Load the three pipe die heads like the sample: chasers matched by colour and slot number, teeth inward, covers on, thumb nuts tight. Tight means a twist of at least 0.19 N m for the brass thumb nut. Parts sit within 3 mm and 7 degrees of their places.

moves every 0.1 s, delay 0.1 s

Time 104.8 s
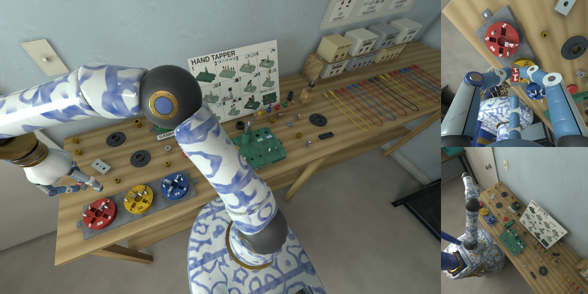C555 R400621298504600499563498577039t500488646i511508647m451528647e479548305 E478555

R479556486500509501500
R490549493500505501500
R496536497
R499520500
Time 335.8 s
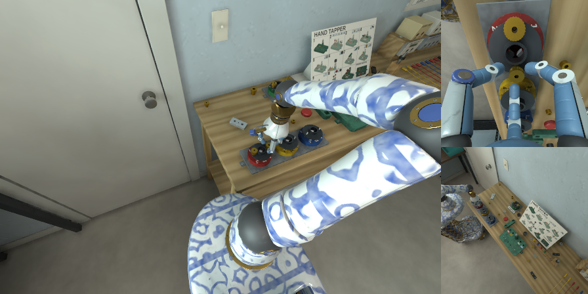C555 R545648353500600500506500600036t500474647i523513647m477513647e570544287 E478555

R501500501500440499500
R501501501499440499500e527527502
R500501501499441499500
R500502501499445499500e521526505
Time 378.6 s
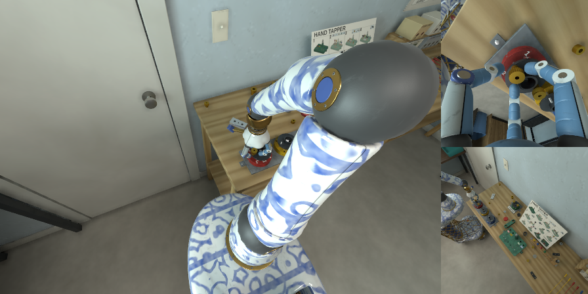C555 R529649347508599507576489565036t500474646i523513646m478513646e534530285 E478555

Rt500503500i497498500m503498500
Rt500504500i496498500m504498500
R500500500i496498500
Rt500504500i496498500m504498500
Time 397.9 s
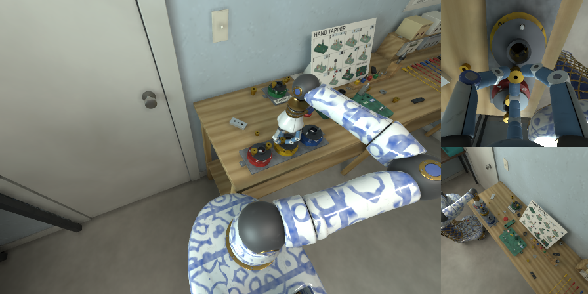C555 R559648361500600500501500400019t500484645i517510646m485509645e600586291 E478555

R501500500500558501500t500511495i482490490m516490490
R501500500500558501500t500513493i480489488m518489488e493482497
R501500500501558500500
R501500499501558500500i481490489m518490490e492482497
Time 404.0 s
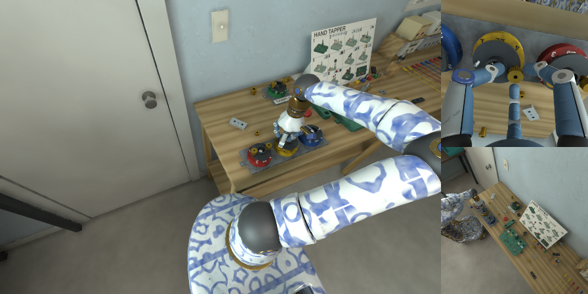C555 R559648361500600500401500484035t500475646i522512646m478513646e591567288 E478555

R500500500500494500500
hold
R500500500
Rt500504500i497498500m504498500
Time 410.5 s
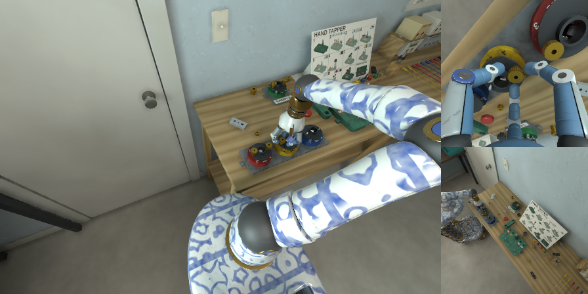C555 R560648360500600501423499564035t500474647i522513646m478513646e582555287 E478555

R500501502499443499500
R499501501500447499500e515522502
R499501501500466500500
R500501500500487500500
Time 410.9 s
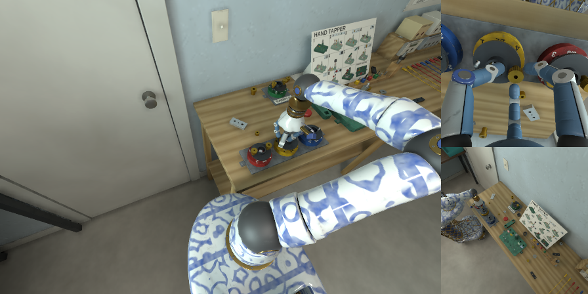C555 R559648361500600500401500486035t500474647i522513646m478513646e590565288 E478555

hold
hold
Rt500503500i498499500m502499500
Rt500505500i496498500m504498500
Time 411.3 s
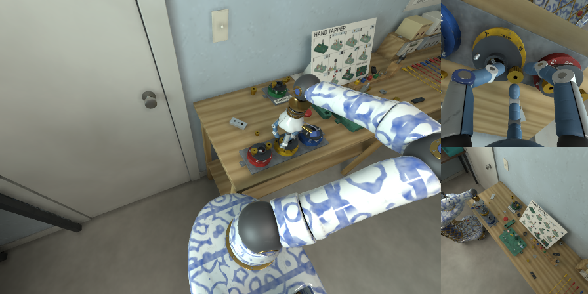C555 R559648361500600500403500475035t500474647i522513646m478513646e591566288 E478555

Rt500505500
Rt500505500i496498500m504498500
Ri496498500m504498500
Rt500507497i491495496m509495496
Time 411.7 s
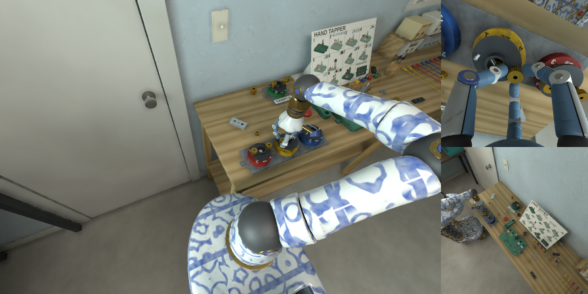C555 R559648361500600500403500475025t500481647i518510646m482511646e591566288 E478555

Rt500516492i480489489m520489489
Rt500510495i487493493m512493493
R500499500500504500500
R500499499500523500500m512494494
R500499499500543500500i487493494
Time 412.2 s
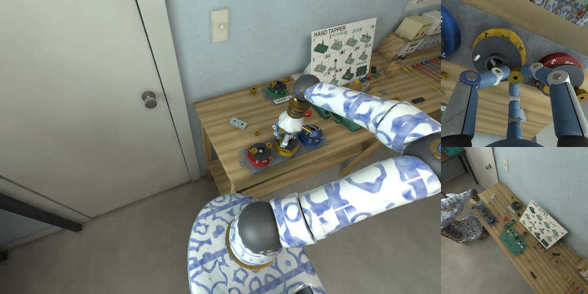C555 R559648361500600500403500477019t500484645i517509646m484509645e591566288 E478555

R500499499500553500500t500509496i485493493m514493493e485480499
R500499498501555501500t500511495i483492491m516491491
R500499498501556501500t500513494i481491490m517490490
R500499498500556501500i481491489m518489489e480479501
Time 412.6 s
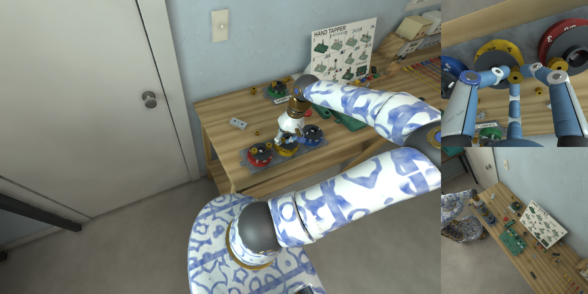C555 R559648360500600500407500537019t500483645i516508646m484509645e584558287 E478555

R500499499500555500500
R499499499501555500500t500511494i482492490m517490490e479481503
R499499499501555500500t500510495i483493491m516491491
R499499499501555501500
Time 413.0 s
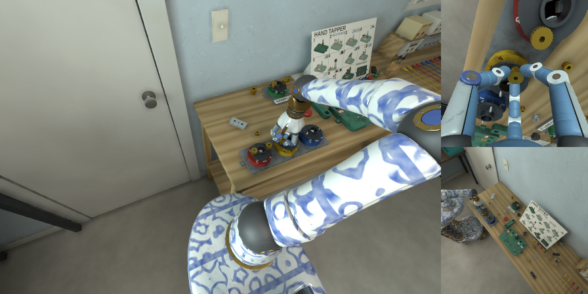C555 R559648360501600500463500593019t500484645i516508646m484509645e575549289 E478555

R499499499500555501500e477485504
R499499499500556501500
R499499499501556500500e479488505
R499499499501555500500
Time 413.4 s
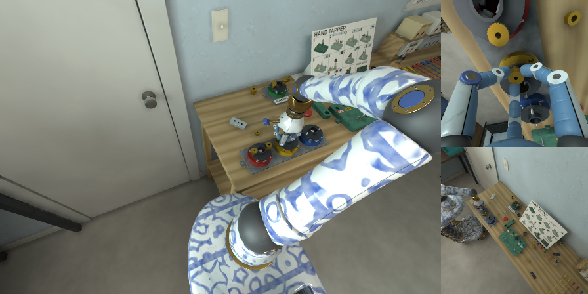C555 R559648360500600500552500585019t500485645i517509646m485510645e565542291 E478555

R499499499500555501500
R499499500500555501500i481493490m515489491e481492506
R499499500500555500500
R499499500501555500500e484494504
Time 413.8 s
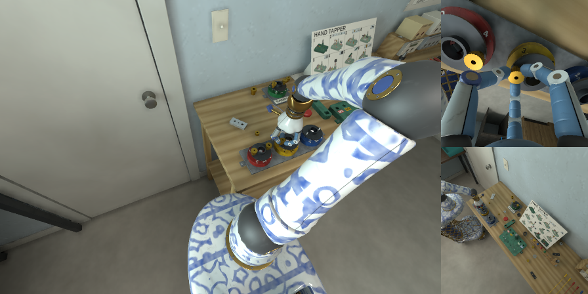C555 R559648360500600500598500520019t500485645i517509646m485510645e557539293 E478555

R499499500501555500500
R500499500500555500500
R500499500500555501500m516492492e488497505
R500499500500556501500
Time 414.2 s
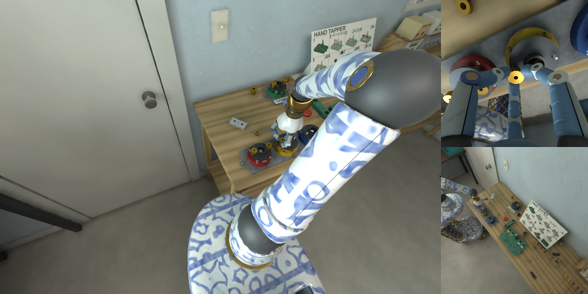C555 R559648361500600500582500442019t500484645i516510646m484508645e551537296 E478555

R500499500500556500500e490498503
R499499500500552500500
R499499499500532500500
R499499499500511500500t500509496i482493491m515493492
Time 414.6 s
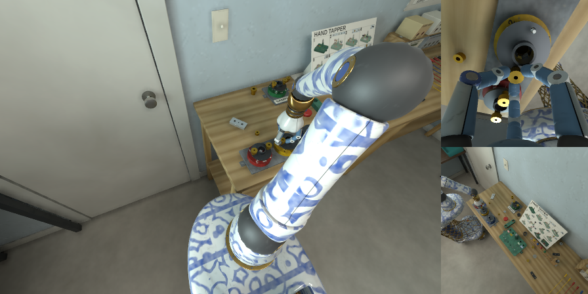C555 R559648361500600500523500403019t500484645i516510646m485508646e546536297 E478555

Ri483493491m515494492
hold
Rt500507497i487495494m511496495
R499498499t500502499i495498498m504498498
Rt500499500i500501500m499500500
R499498500500497500500t500499500i501501500m499501500
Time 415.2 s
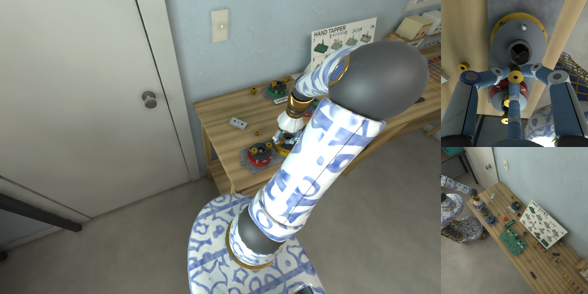C555 R559648361500600500504500400020t500483646i517509646m484509646e546535297 E478555

R499498500500494500500t500499500i501501500m498501500
R499498500500488500500t500498500i501501500m498501500
R500499499500480499500t500495500i503502499m496502500
R500500499499464499500t500494500i504503499m496503500e508501497
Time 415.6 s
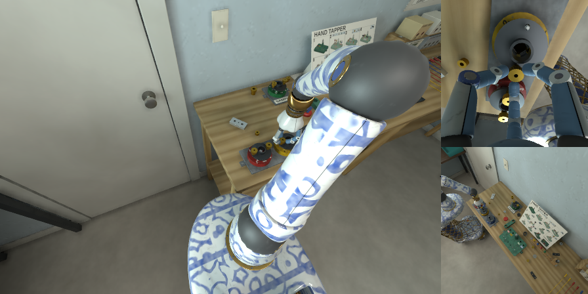C555 R559648361500600500511500401024t500482646i519511647m483509646e546535297 E478555

R499500499499450500500i503502500
R500500499499444500500i501501501m498502501
R500500499500443500500t500498501e513503495
R500500499500443500500
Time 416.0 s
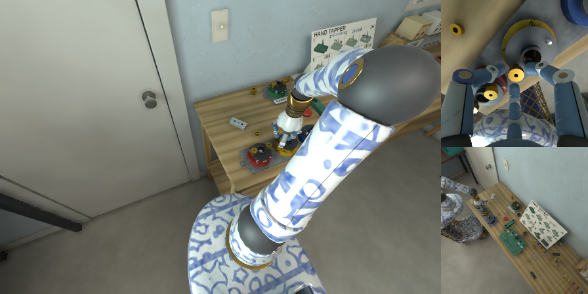C555 R558648360500600500571500430034t500475646i523513646m479512646e549536296 E478555

R501500499499443500500e515505494
R500500499499442499500
R501500499500442500500e518506494
R501500499500443500500
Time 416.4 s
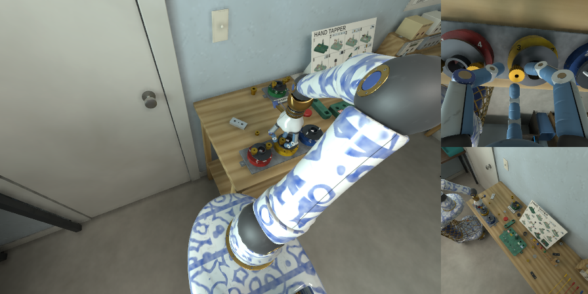C555 R559647360501600500600499508035t500474647i522513647m478513647e555538293 E478555

R501500500499443500500e522509494
R500500500499443499500
R501500500500443500500e524513493
R501500499499443500500
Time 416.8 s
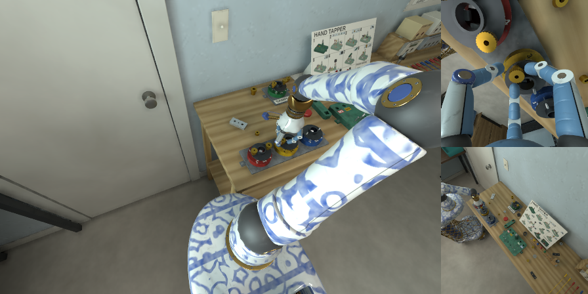C555 R559648360500600500560500580035t500474647i522513647m478513647e563541291 E478555

R502500500499443499500e526517495
R501500501500443499500
R501500501500443500500
R500500501499443500500e524521497
